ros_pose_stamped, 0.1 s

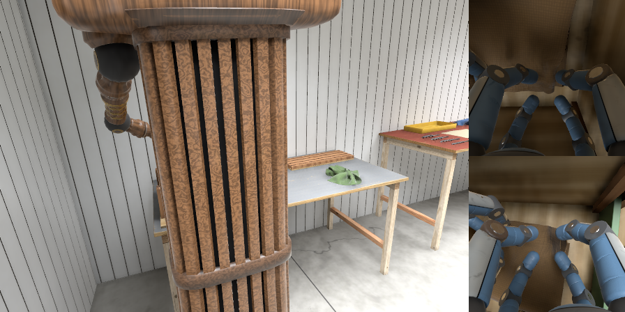R 550 -4 87, 23 -49 -84, -67 55 -50, 44, tips 0 -31 179, 32 0 179, 0 32 179, -32 0 179. L 668 -6 80, 0 0 -100, 73 69 0, 44, tips 0 32 179, 32 0 179, 0 -32 179, -31 0 179. Base. Camera -793 174 683, 91 -28 -30, -31 -95 -7
right_pose: {position: {x: 0.5504, y: -0.0037, z: 0.0875}, orientation: {x: -0.384, y: 0.879, z: -0.283, w: 0.010}}
right_gripper: {position: 0.0436}
right_thumb: {thumb_x: 0.0000, thumb_y: -0.0315, thumb_z: 0.1788}
right_index: {index_x: 0.0318, index_y: -0.0003, index_z: 0.1786}
right_middle: {middle_x: -0.0002, middle_y: 0.0317, middle_z: 0.1787}
right_ring: {ring_x: -0.0315, ring_y: 0.0001, ring_z: 0.1790}
left_pose: {position: {x: 0.6677, y: -0.0060, z: 0.0803}, orientation: {x: 0.395, y: 0.919, z: 0.001, w: 0.001}}
left_gripper: {position: 0.0436}
left_thumb: {thumb_x: 0.0000, thumb_y: 0.0316, thumb_z: 0.1790}
left_index: {index_x: 0.0319, index_y: 0.0002, index_z: 0.1788}
left_middle: {middle_x: 0.0003, middle_y: -0.0315, middle_z: 0.1790}
left_ring: {ring_x: -0.0313, ring_y: 0.0000, ring_z: 0.1787}
base: {forward: 0.0000, left: 0.0000, turn_left: 0.000}

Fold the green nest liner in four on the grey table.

right_pose: {position: {x: 0.5494, y: 0.0006, z: 0.1094}, orientation: {x: -0.384, y: 0.884, z: -0.265, w: 0.016}}
right_gripper: {position: 0.0433}
right_thumb: {thumb_x: 0.0000, thumb_y: -0.0313, thumb_z: 0.1787}
right_index: {index_x: 0.0317, index_y: -0.0003, index_z: 0.1787}
right_middle: {middle_x: -0.0002, middle_y: 0.0316, middle_z: 0.1788}
right_ring: {ring_x: -0.0317, ring_y: 0.0001, ring_z: 0.1791}
left_pose: {position: {x: 0.6680, y: -0.0042, z: 0.1023}, orientation: {x: 0.395, y: 0.919, z: 0.001, w: -0.001}}
left_gripper: {position: 0.0430}
left_thumb: {thumb_x: 0.0000, thumb_y: 0.0314, thumb_z: 0.1789}
left_index: {index_x: 0.0317, index_y: 0.0003, index_z: 0.1787}
left_middle: {middle_x: 0.0000, middle_y: -0.0318, middle_z: 0.1792}
left_ring: {ring_x: -0.0312, ring_y: -0.0001, ring_z: 0.1787}
